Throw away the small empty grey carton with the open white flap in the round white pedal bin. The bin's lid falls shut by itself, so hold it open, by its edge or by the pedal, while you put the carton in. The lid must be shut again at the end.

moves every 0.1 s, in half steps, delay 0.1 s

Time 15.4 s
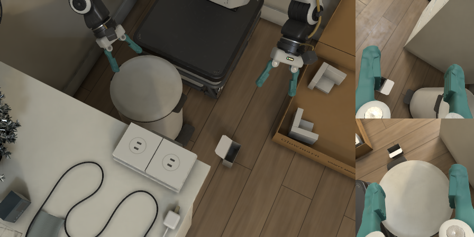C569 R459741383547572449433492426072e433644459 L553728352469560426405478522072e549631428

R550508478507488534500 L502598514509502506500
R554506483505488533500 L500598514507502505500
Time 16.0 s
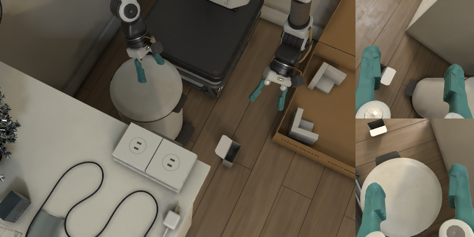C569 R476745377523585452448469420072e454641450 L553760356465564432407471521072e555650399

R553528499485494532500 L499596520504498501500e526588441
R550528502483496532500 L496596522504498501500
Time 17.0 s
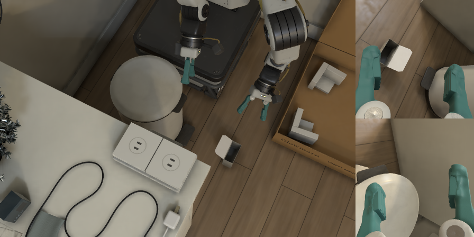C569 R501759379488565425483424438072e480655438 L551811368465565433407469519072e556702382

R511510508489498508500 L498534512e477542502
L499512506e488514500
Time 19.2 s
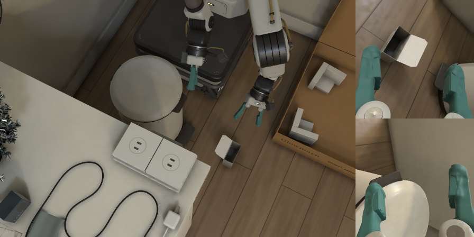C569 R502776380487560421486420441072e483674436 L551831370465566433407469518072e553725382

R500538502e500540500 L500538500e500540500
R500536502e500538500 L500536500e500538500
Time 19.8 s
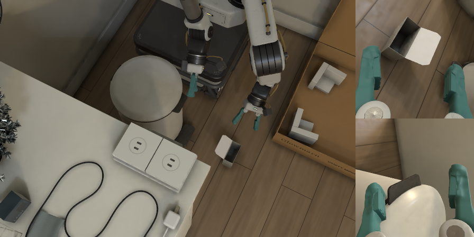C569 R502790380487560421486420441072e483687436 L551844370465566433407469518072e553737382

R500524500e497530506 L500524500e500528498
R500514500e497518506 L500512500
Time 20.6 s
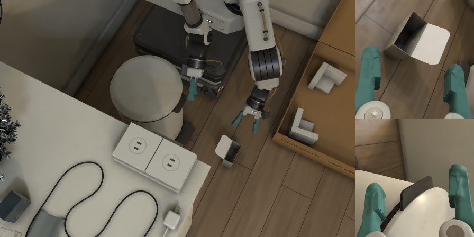C569 R502794380487560421486420441072e483691436 L551849370465566433407469518072e553741382

R476516486500498500500
R478518484
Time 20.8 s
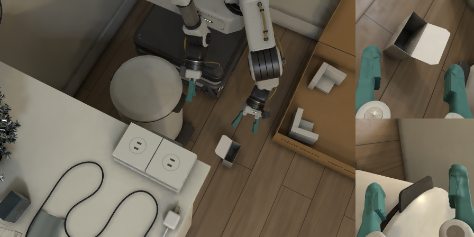C569 R499796378487560421486420441072e482692435 L551849370465566433407469518072e553741382

R483518483
R487514482
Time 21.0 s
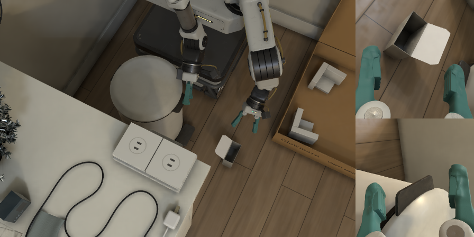C569 R497798376487560421487420441072e481694434 L551849370465566433407469518072e553741382

R492498485
R496480489
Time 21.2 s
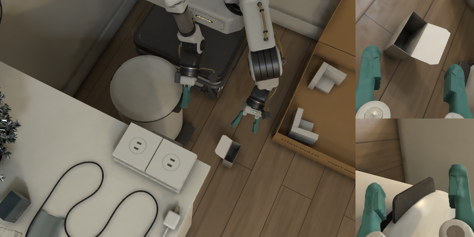C569 R496799374487560421487420441072e480695433 L551849370465566433407469518072e553741382

R496462497500502500500
R494446501500506498500
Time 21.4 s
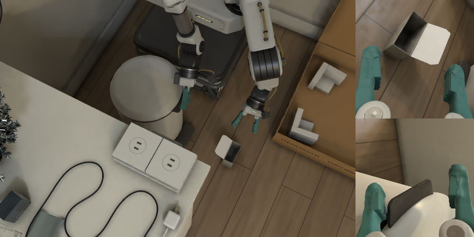C569 R496797374487561421487421441072e480692435 L551849370465566433407469518072e553741382

R487436504500514490500
R483432507503522484500
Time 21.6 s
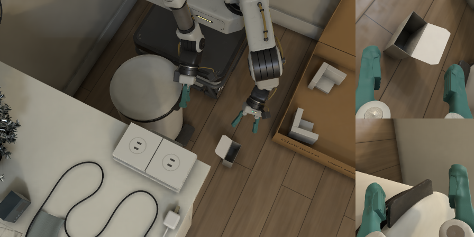C569 R495791374486561422484421441072e478687438 L551849370465566433407469518072e553741382

R476426510503528480500
R474428512503528480500
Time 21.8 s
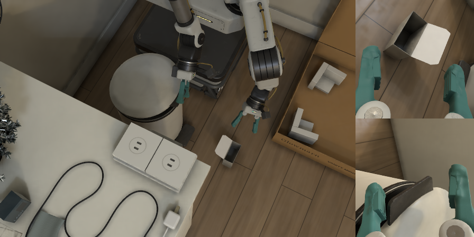C569 R493784375483563424473423442072e476681443 L551849370465566433407469518072e553741382

R480452509500520486500 Le482506499
Le464510498
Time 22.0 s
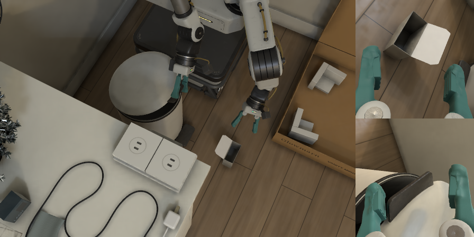C569 R491777376481565427462426444072e474676448 L551849370465565433407469518072e551741382

R496492501500504498500 L500502502e460514499
R482468509501514492500 L500520502499504496500e475524504
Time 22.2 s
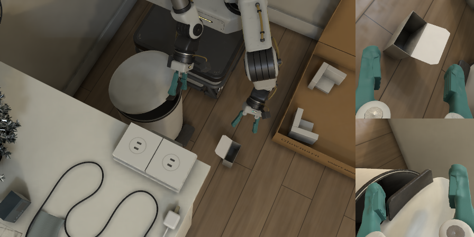C569 R490776377480566427460427445072e474676448 L551849370465566433407469519072e547743382

R469440517501526484500 L502544502500508490500
R460430524501530480500 L502570502500512486500
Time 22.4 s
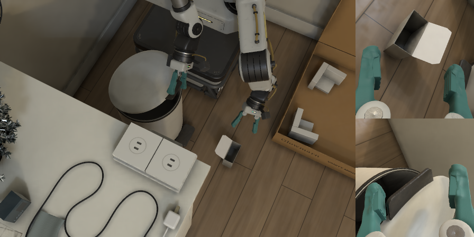C569 R488772378478567429454429447072e472672454 L551852370465566434407471521072e546747383

R453432525501532480500 L502588502501514482500
R449436526501534480500 L497594493500518478500e499570528
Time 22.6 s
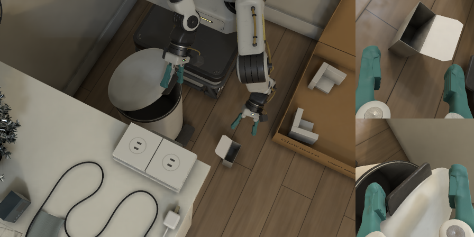C569 R484765381476569432443433452072e470668461 L552861370465568436406476525072e545755386

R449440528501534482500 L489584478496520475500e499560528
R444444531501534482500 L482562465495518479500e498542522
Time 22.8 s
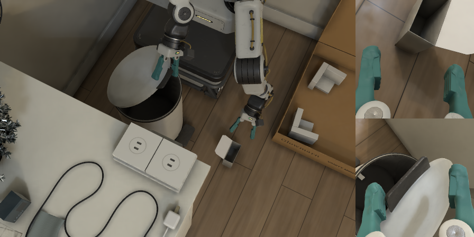C569 R478758384473572436432439459072e468665469 L551871369466570437407484532072e545762389

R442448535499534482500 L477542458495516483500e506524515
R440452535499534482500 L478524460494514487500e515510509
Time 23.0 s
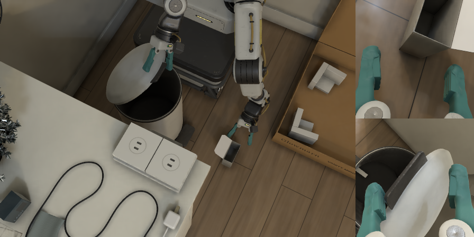C569 R473752387471574439424444468072e467663476 L549877365467571438408491538072e546765391

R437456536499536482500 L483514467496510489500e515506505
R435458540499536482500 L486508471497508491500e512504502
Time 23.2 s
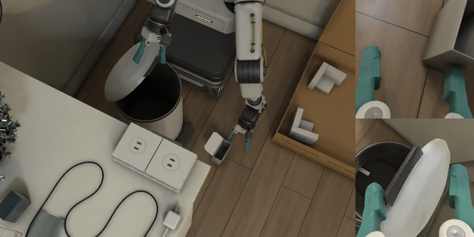C569 R467748391469576443417449477072e467661483 L546880361467571438410496543072e547766391

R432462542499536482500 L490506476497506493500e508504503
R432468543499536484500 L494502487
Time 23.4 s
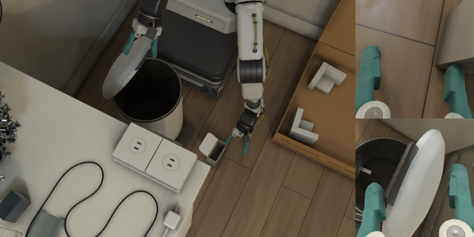C569 R460744395468578446411455489072e467661490 L545881358468572438411499545072e548766392

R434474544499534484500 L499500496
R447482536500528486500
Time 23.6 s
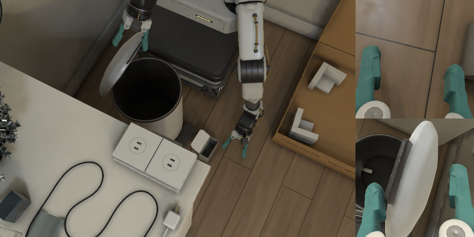C569 R453740399466580450408461501072e467661495 L544881357468572438411500546072e548767392

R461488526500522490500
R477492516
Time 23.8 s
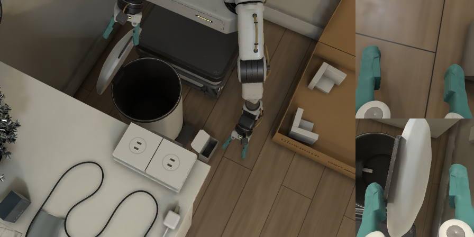C569 R448739403466581453406466509072e467661497 L545881356468572438411500546072e548767392

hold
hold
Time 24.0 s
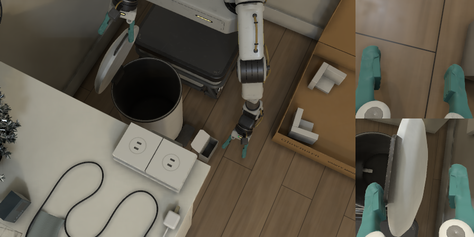C569 R446738404466582454406467512072e467662498 L545881356468572438411500546072e548767392

hold
L501486516504504499500e486484489
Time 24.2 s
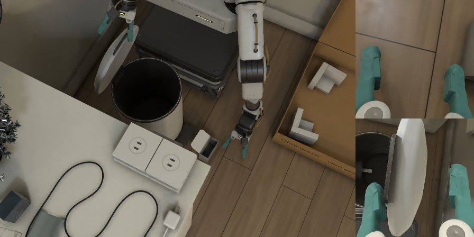C569 R446738404465582454406467512072e467662498 L545881357468572438411500546072e548767392

L500474535507506495500e467472480
L491468543507508495500e446470483
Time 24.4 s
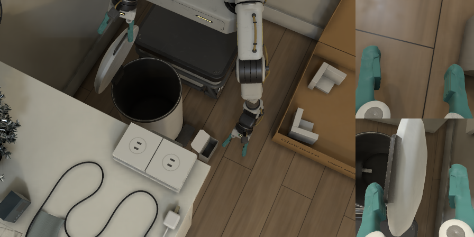C569 R446738404465582454406467512072e467662498 L545879360468574441412500548072e545764390

L478474547509508495500e433476491
L462484544509506495500e422488503
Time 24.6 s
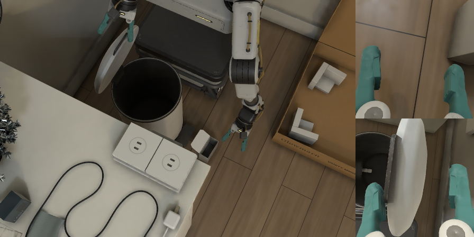C569 R446738404465582454406467512072e467662498 L543876365467576444414500550072e538761389

L449494540507506495500e419496513
L442500531505504497500e419502523
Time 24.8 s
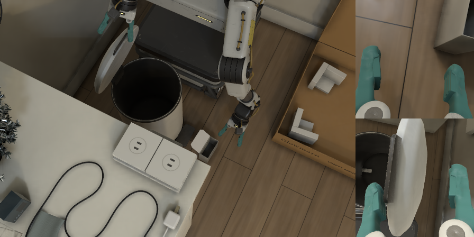C569 R446738404465582454406467512072e467662498 L537875370467578447415500552072e529760390

L442504521503504496500e424506530
L450512496e438512532
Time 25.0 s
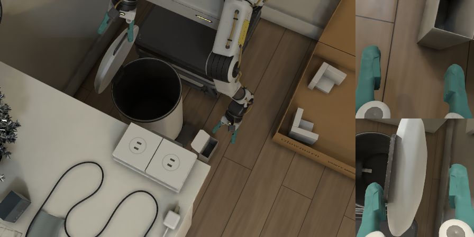C569 R446738404465582454406467512072e467661498 L531876372468580449415500553072e521761393

L458518473e456518531
L467518466e481516519
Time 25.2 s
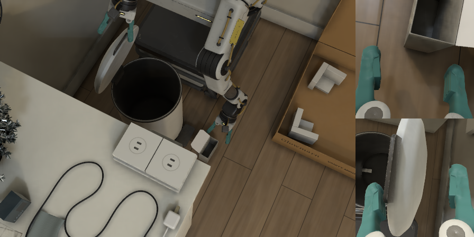C569 R446738404465582454406467512072e467662498 L527878369468580449416500554072e516763396

L477514470e506508503
L484510473e522502489
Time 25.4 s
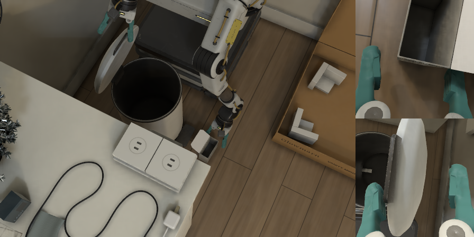C569 R446738404465582454406467512072e467662498 L524880366468580449416500554072e517764397

L487508478e527500486
L492504487
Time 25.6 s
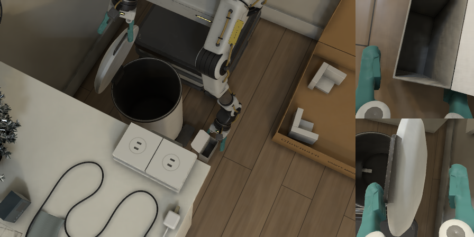C569 R446738404465582454406467512072e467662498 L523881363468580449416500554072e519764396

hold
hold
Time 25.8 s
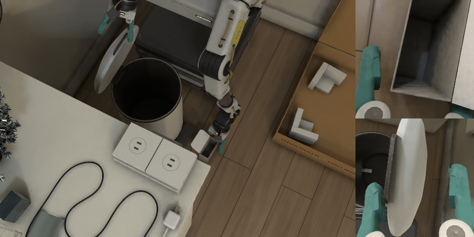C569 R446738404465582454406467512072e467662498 L522881363468580449416500554072e520764395

hold
L500498500500500502466
hold
L500498500500500500500
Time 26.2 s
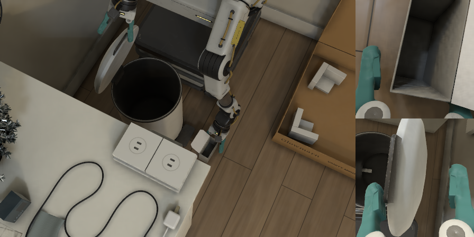C569 R446738404465582454406467512072e467662498 L522881363467579449416500554072e520764395

hold
hold
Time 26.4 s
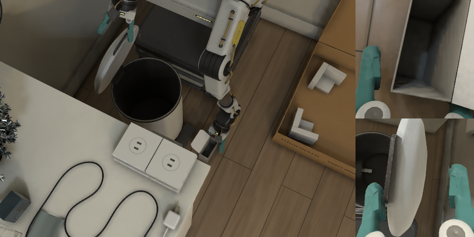C569 R446738404465582454406467512072e467662498 L522881363467580449416500554068e520764395

hold
hold
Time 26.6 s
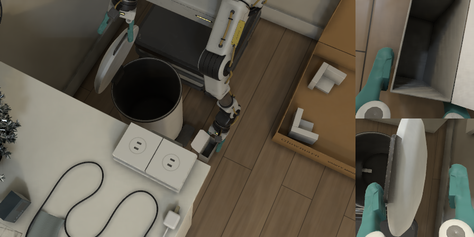C569 R446738404465582454406467512072e467662498 L522881363467580449416500554039e520764395

L500498500500500500497
hold
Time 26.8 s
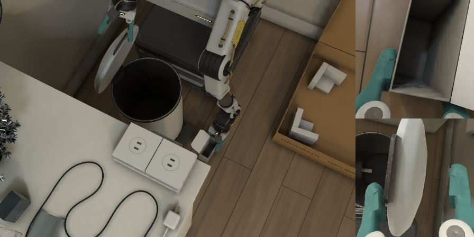C569 R446738404465582454406467512072e467662498 L522881363467580449416500554039e520764395

L500498500500500500496
L500498500500500500509
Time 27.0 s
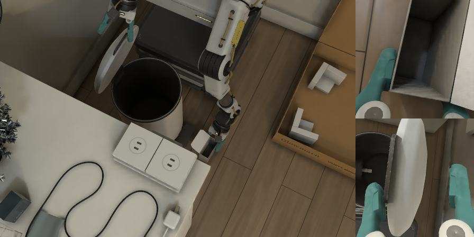C569 R446738404465582454406467512072e467662498 L522881363468580449416500554039e520764395

L500498500500500500490
hold
hold
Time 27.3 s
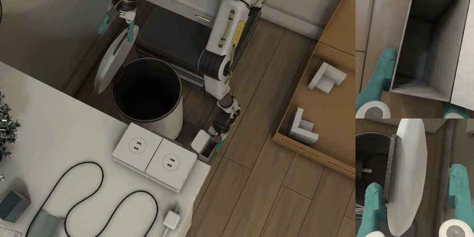C569 R446738404465582454406467512072e467662498 L522881363468580449416500554039e520764395

hold
hold
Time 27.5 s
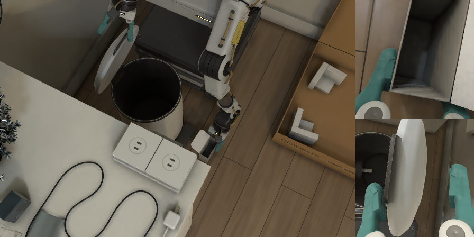C569 R446738404465582454406467512072e467662498 L522881363468580449416500554038e520764395

L500498500500500500510
hold
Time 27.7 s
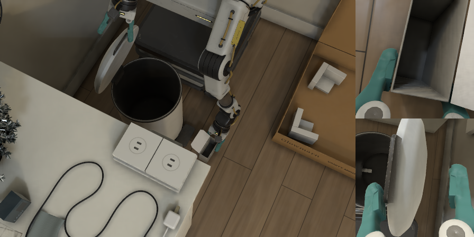C569 R446738404465582454406467512072e467662498 L522881363468580449416500554037e520764395

L500486500500496502500
L500464500503490507500e479472492
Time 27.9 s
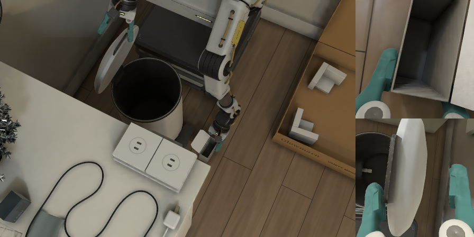C569 R446738404465582454406467512072e467662498 L522881363468580449415500553037e520763395

L500436500505486509497e459452493
L498408498507484509491e447424491
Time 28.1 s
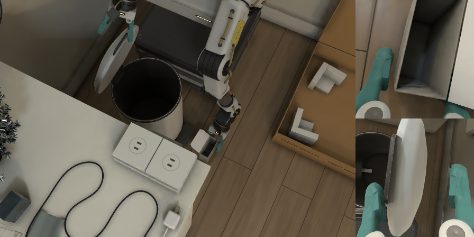C569 R446738404465582454406467512072e467662498 L522876363468580449413497550048e516758394

L497396495505484509500
L497432495
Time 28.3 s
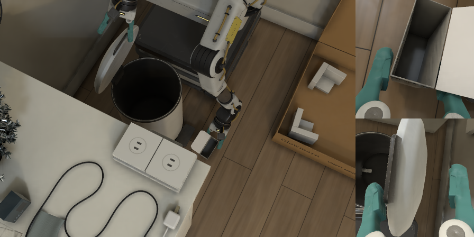C569 R446738404465582454406467512072e467662498 L522866363468580449411493544048e511748393

L498474498
L500496500500500500497
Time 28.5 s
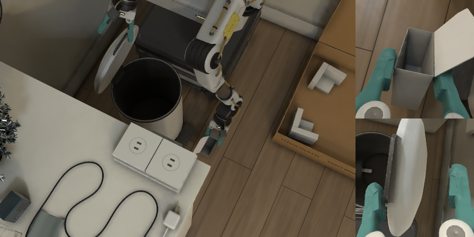C569 R446738404465582454406467512072e467662498 L522860362468579448410491542040e510746392

hold
hold
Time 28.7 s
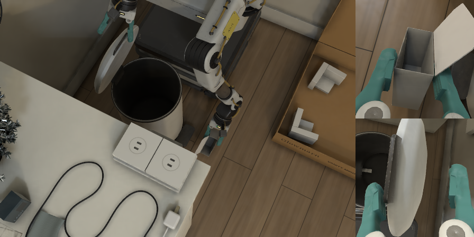C569 R446738404465582454406467512072e467662498 L522860362468580448410491542040e510746392

L498496489498502498500
L496496477498504498500
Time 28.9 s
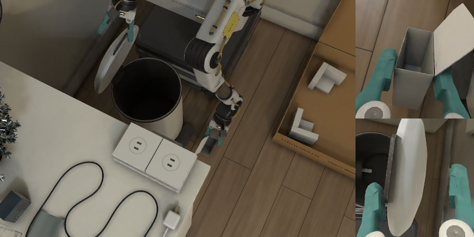C569 R446738404465582454406467512072e467662498 L522860362469580448410492542039e509746392

L493496466499504496500
L494496463497506495500
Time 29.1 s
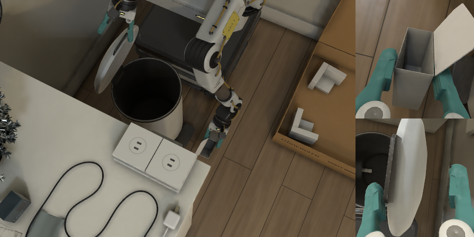C569 R446738404465582454406467512072e467662498 L521860358469580448410493544039e510745392

L492496460497506495496
L494498463497506493509
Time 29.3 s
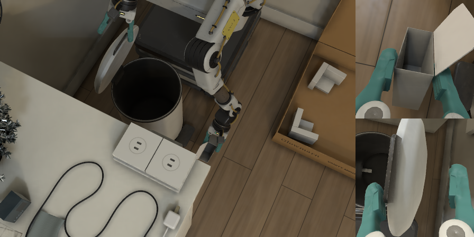C569 R446738404465582454406467512072e467662498 L520860354469580448411495546039e510745392

L494498464497506493490
L494500464497504495500
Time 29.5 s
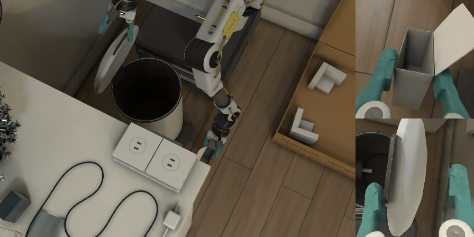C569 R446738404465582454406467512072e467662498 L519860350470580448412498548039e510746392

L498510477496504497500
L505520497498502498508
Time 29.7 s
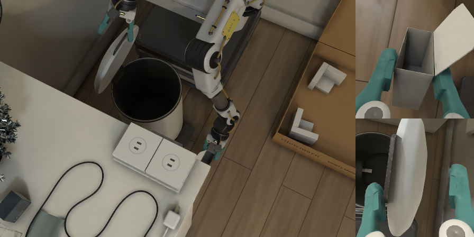C569 R446738404465582454406467512072e467662498 L519861347470580448413500550039e510747392

L512520516498500500500
L516514527496500501510e508516501
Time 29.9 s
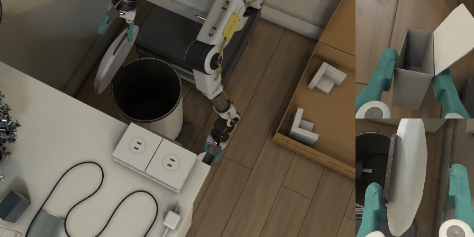C569 R446738404465582454406467512072e467662498 L520863348470579447413500550038e511750393

L519510534495500503500
L517512531495500503491
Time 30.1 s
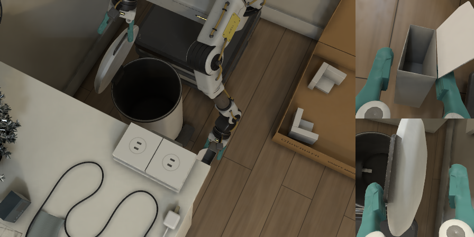C569 R446738404465582454406467512072e467662498 L522865352469578446413500550048e512751393

L517514531495500503500
L513510522496500501500
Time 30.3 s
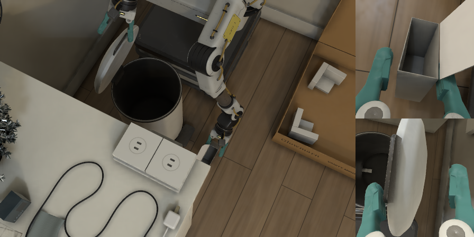C569 R446738404465582454406467512072e467662498 L524866355468577445413500550048e512753393

hold
hold
